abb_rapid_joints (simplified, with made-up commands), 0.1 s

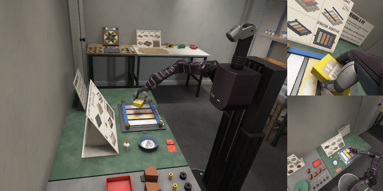R joints 42 72 -56 117 40 -65 78, 481 -299 125, 7 16 -98, 91 -42 0, 54, tips 19 10 104, 17 78 107, 2 75 105, -11 73 102, -23 74 92. Torso joints 692. Base. Camera 720 821 765, -20 -86 -46, -98 19 7
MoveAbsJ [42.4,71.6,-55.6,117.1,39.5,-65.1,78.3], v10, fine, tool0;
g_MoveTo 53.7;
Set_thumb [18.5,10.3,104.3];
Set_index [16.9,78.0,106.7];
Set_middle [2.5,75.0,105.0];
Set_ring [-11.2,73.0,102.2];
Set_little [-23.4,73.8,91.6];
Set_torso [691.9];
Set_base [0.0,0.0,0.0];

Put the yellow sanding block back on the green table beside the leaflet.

MoveAbsJ [42.4,71.6,-55.6,117.2,39.5,-65.2,78.3], v200, fine, tool0;
g_MoveTo 38.7;
Set_thumb [18.1,48.2,92.4];
Set_index [17.3,61.5,107.3];
Set_middle [3.4,59.5,102.9];
Set_ring [-10.5,68.3,101.5];
Set_little [-23.4,73.7,91.6];
Set_base [2.0,42.3,0.1];
